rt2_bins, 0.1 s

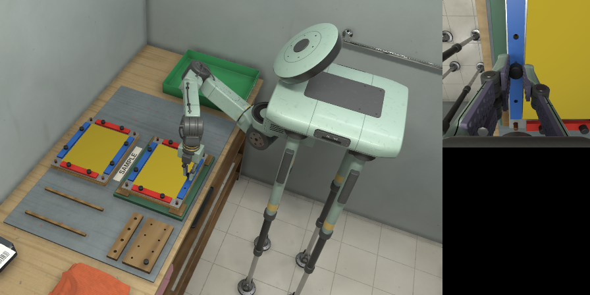R 439 263 119, 1 1 -100, 100 0 1, 15. Base. Camera 57 1330 1457, 17 -67 -72, -94 -34 10

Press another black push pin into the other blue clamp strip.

0 128 110 128 128 128 128 255 128 128 128
